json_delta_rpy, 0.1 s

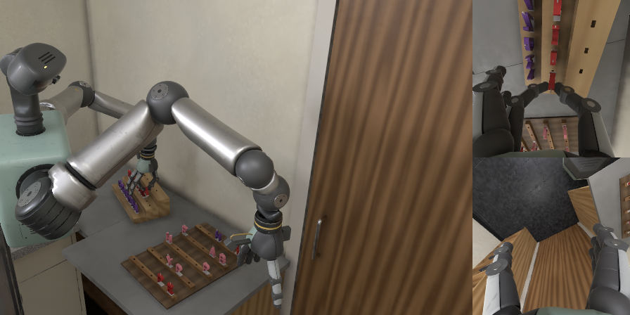R 501 -451 1297, 0 0 -100, 0 100 0, 126, tips 0 -75 145, 23 74 147, 0 74 147, -23 74 147. L 450 530 992, -7 0 -100, 99 12 -7, 5, tips 0 12 144, 23 -78 145, 0 -10 146, -23 -77 145. Base. Camera 101 -1130 2006, 38 81 -45, 92 -40 5

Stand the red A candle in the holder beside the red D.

{"left": {"position": {"x": 0.0, "y": 0.0, "z": -2.0}, "grip": 0.00}}
